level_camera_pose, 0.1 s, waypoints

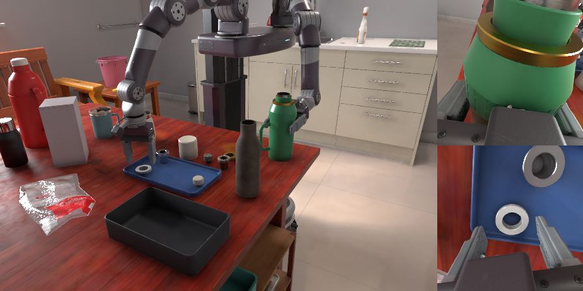R -264 459 920, 0 100 0, 98 0 -18, 69. L 195 390 1006, -63 22 -74, -76 0 65, 86. Base. Camera 1252, -1 41 91, 100 3 0
R434615480500600500598500482069 L549598501437522426424500565086 B500500500

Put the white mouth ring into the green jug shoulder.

L549598501436521426425499566073
